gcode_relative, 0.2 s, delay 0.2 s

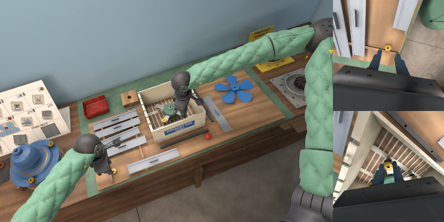R 659 -354 83, 0 0 -100, -31 95 0, 23. L 739 60 82, 0 0 -100, -87 49 -1, 37. Base. Camera 289 65 879, 45 -38 -81, -75 -65 -11

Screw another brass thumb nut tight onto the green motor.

T1 G91 G1 X0.2 Y0.0 Z1.1 A0.0 B0.0 C0.0 S13.7
